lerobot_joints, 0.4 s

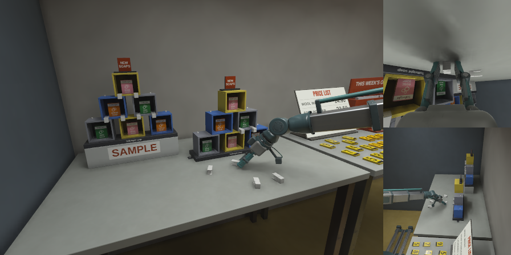R joints -34 74 127 128 12 -37 -19, 719 483 21, 43 44 -79, -72 70 0, 33. Torso joints 706. Base. Camera 75 904 400, 92 -27 -27, -30 -95 -4
{"j1.pos": -33.8, "j2.pos": 74.0, "j3.pos": 127.0, "j4.pos": 127.6, "j5.pos": 12.2, "j6.pos": -37.1, "j7.pos": -19.2, "grip.pos": 35, "t1.pos": 705.9, "forward.pos": 0.0, "left.pos": 0.0, "turn_left.pos": 0.0}

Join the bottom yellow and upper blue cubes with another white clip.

{"j1.pos": -33.8, "j2.pos": 74.0, "j3.pos": 127.1, "j4.pos": 127.6, "j5.pos": 12.2, "j6.pos": -37.1, "j7.pos": -19.2, "grip.pos": 11, "t1.pos": 705.9, "forward.pos": 0.0, "left.pos": 0.2, "turn_left.pos": 0.0}
